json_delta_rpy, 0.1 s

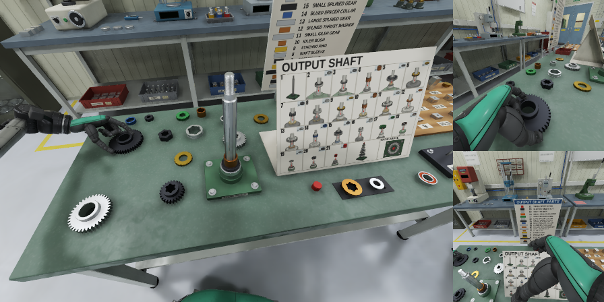R 502 -258 461, 0 61 -79, 100 0 0, 96, tips 15 -12 123, 21 106 124, 4 106 125, -13 107 122, -28 104 102. L 567 427 20, -16 -60 -78, -90 42 -14, 48, tips 16 -5 125, 15 -93 125, 7 -44 66, -10 -41 58, -21 -40 53. Base. Camera 192 10 432, 66 9 -75, 11 -99 -3

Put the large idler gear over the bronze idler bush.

{"left": {"position": {"x": 0.3, "y": 0.0, "z": 2.4}, "grip": 0.35, "middle": {"middle_x": 0.0, "middle_y": -0.5, "middle_z": -1.0}}}
